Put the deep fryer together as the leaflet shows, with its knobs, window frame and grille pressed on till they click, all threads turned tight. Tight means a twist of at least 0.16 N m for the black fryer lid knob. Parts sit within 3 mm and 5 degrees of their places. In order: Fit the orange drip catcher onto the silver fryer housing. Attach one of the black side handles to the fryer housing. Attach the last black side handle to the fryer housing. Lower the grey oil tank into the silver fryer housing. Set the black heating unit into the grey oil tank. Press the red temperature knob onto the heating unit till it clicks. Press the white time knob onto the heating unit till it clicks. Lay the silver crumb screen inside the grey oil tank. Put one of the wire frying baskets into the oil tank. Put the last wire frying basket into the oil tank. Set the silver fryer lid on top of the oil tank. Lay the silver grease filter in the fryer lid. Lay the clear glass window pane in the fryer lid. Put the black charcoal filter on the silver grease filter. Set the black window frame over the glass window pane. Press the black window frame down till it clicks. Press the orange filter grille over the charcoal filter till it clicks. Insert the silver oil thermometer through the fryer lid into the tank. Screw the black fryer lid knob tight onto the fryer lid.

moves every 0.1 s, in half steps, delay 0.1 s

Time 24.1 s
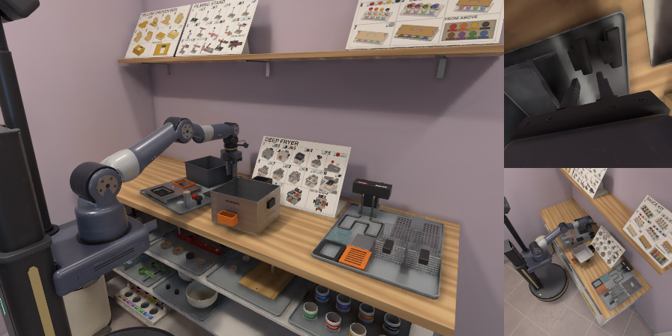C518 R479630606500600500572500431034e433558536

R498536497
R500524497
R500510497
hold
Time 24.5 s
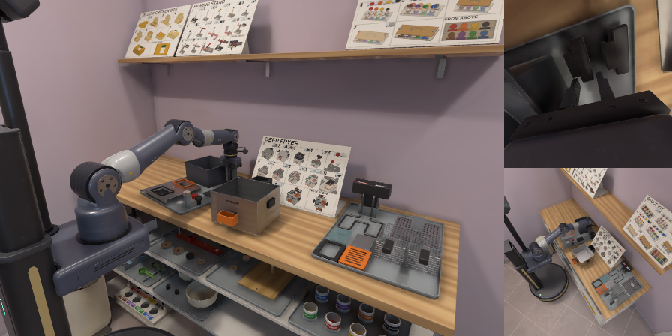C518 R479636606500600500572500431034e433560537

R499498498
hold
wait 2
R500498497500500500466
hold
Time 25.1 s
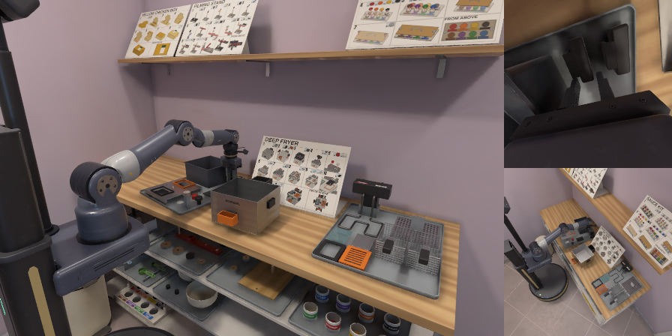C518 R479636606500600500572500431028e433560537

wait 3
R499498498
hold
hold
R499472498
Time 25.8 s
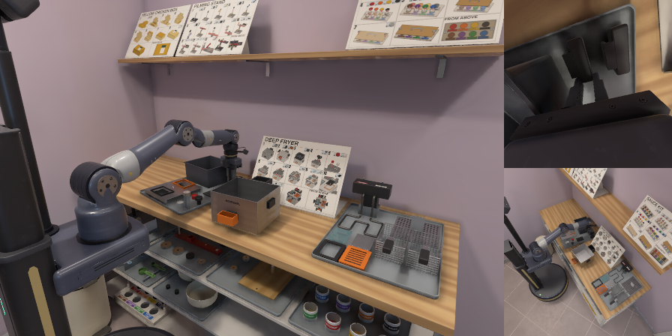C518 R479636606500600500572500431021e433560537

R500442497
R500412493501506502500
R500400486500518500500
R500404468500538500500
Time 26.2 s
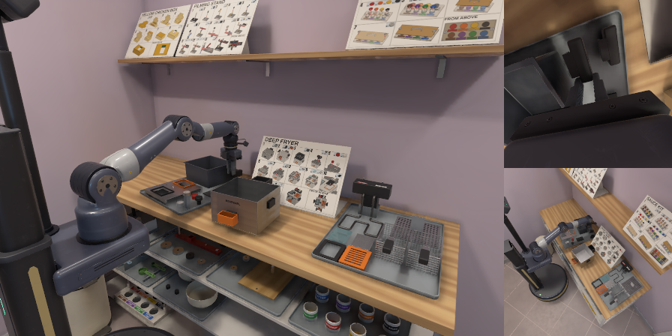C518 R479619605500600500568500427021e432552534

R497424451500558500500
R497448443500570500500
R496468442500572500500
R496478442500572500500
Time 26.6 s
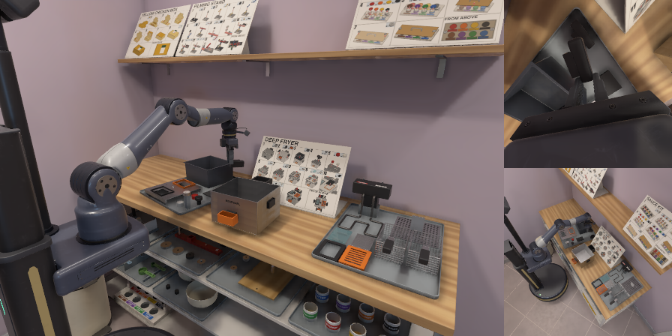C518 R478607593500600500525500403021e430534526

R496478442500572500500
R496480442500572500500
R496482442500572500500
R496480442500572500500
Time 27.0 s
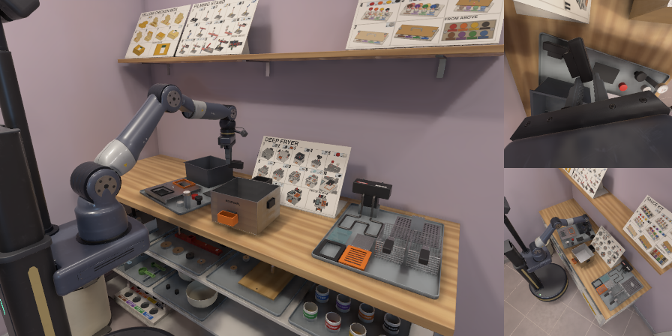C518 R477604582500600500477500403021e428525519

R497480443500572500500
R497480441500574500500
R496480442500572500500
R496480442500572500500
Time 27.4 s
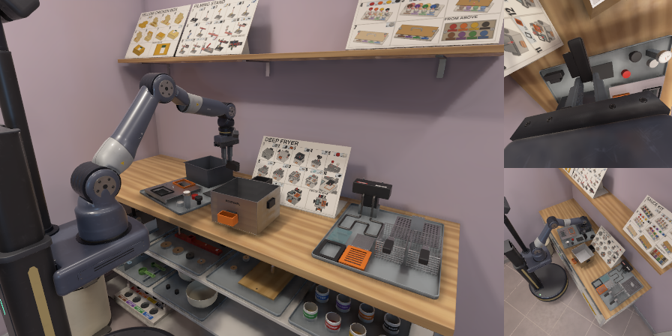C518 R476600568500600500424500435021e424514508

R496480442500574500500
R496480442500572500500
R496480442500572500500
R496482442500572500500
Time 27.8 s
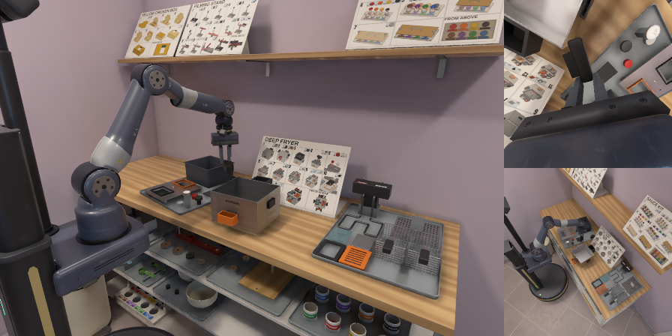C518 R475596556500600501401500485021e420508499

R497482441498572501500
R496488442498572501500
R496502446500566500500
R497528458499552498500
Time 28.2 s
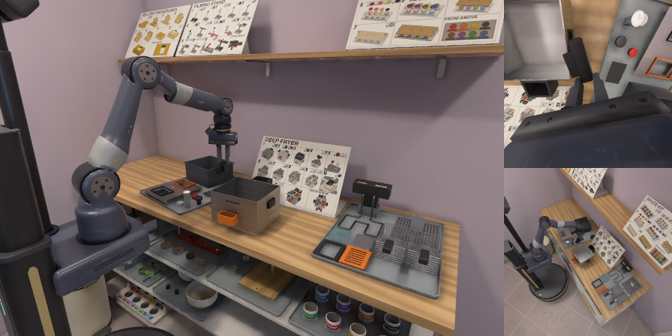C518 R474594543500600501407499538021e417503492

R498550472499534498500
R498554487500516500500
R499546496
R499526498
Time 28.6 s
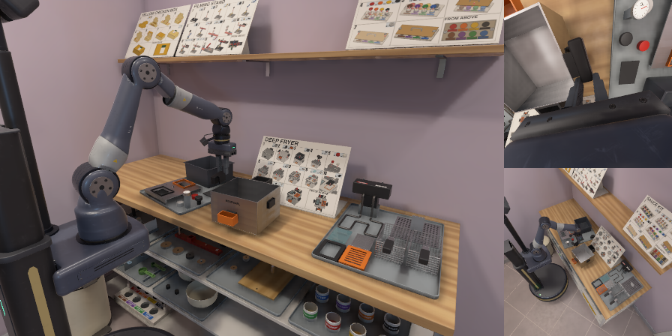C518 R474605540500600500415500552021e420504493

hold
hold
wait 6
R500500500
hold
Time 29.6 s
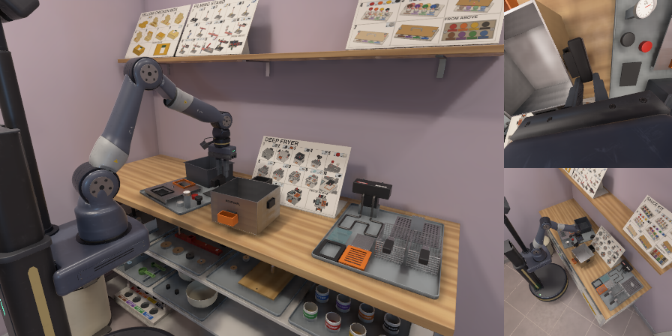C518 R474606540500600500415500552021e420505493

hold
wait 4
R500500497498500501500
R502504496497500502500
R502506496497500502500
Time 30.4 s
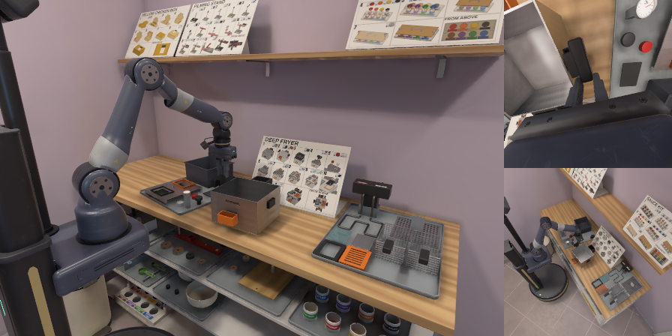C518 R474607540499600499415500552021e421505494

R504504495497500502500
R504502495494500502500
R504504495494500502500
R502506496497500502500
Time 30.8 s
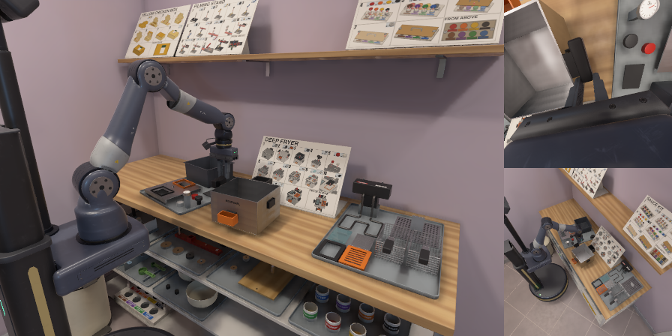C518 R475608539497600495415500552021e422507495

R500508497
R499510498
R499510498
R499508498
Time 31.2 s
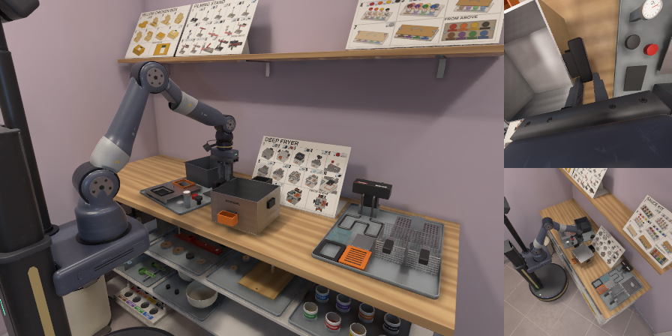C518 R475610539497600495415500552021e423508496

R499508498
R499510498
R499510498
R499510498
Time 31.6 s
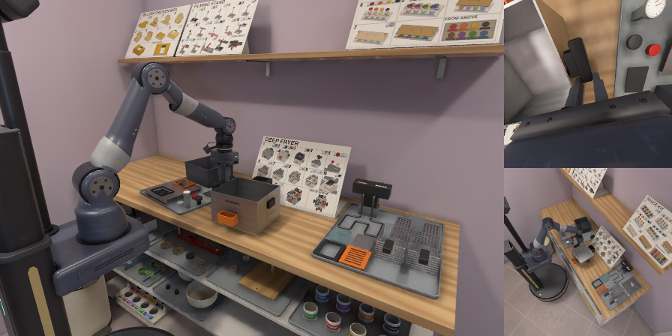C518 R475612539497600495415500552021e424508496

R499510498
R499510498
R499508498
R499508498
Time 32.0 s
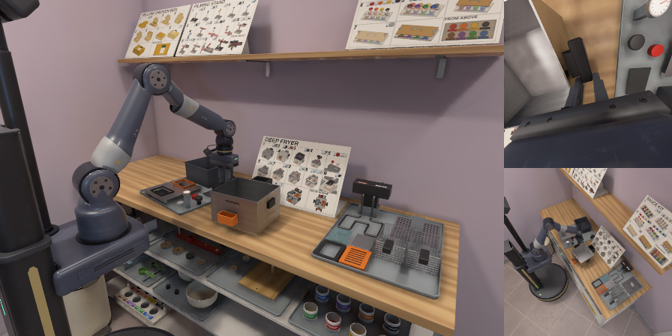C518 R475615539497600495415500552021e425509497

R499510498
R499508498
R499498498
hold
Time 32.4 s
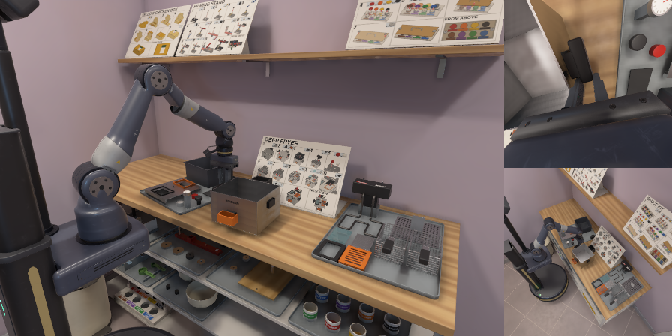C518 R475616539497600494415500552021e425509498

hold
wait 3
R499498498500500500510
R499498498500500500505
hold
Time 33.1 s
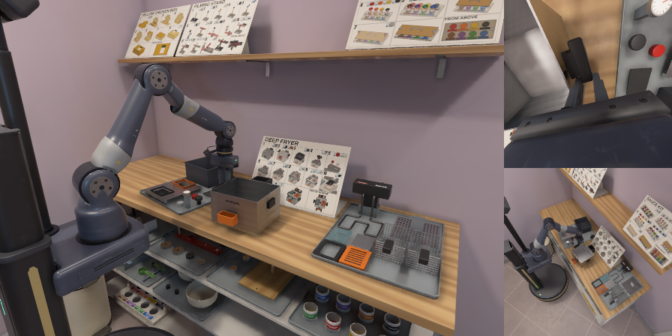C518 R475615539497600495415500552029e425509497

hold
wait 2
R502480499
R502460499
R499456498
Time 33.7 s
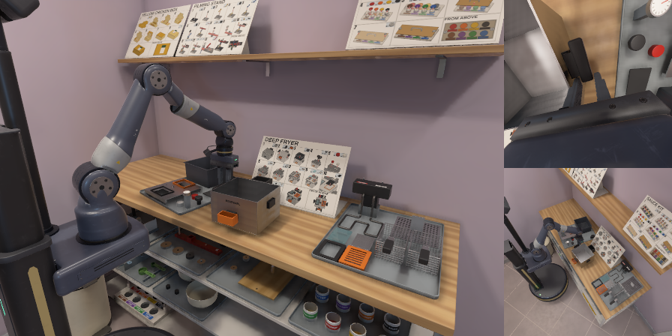C518 R476613539497600495415500552026e424508496

R499462498
R499478498
R499492498
hold
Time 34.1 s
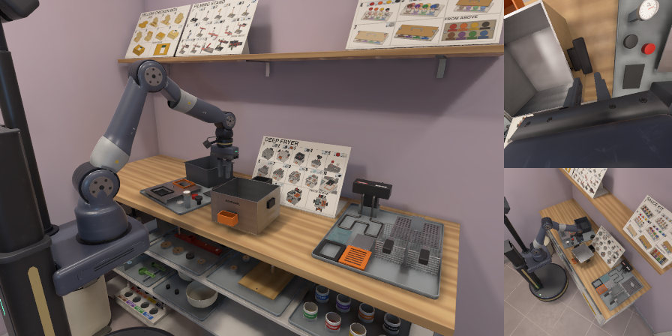C518 R475606539497600495415500552026e422506495

hold
R502474503500494500508
R503454510500484500500
R506468525501460502500
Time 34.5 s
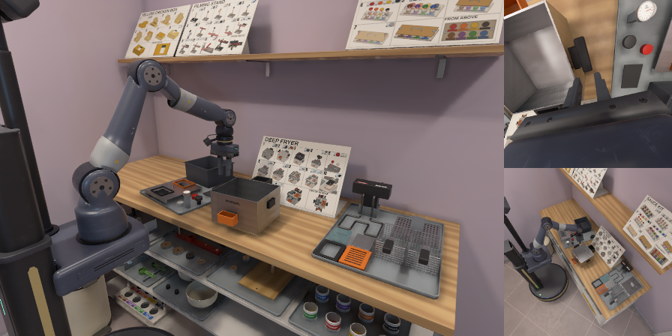C518 R476601540497600495412500547034e421506494

R510494542502436503500
R513508550502424503500
R511510551504422502500
R511510551505424504500
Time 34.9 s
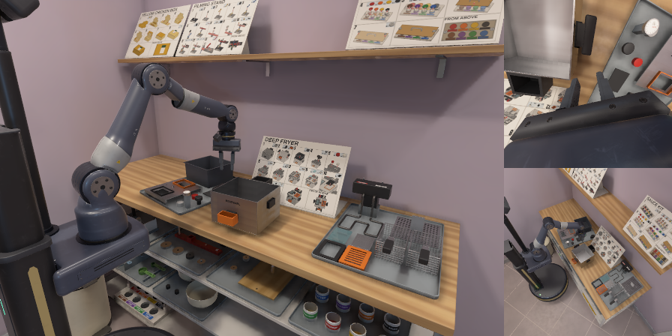C518 R478601550498600495400497495034e424510500

R511512551505424504500
R513512550504422502500
R512512548503422500500
R512512548503424500500
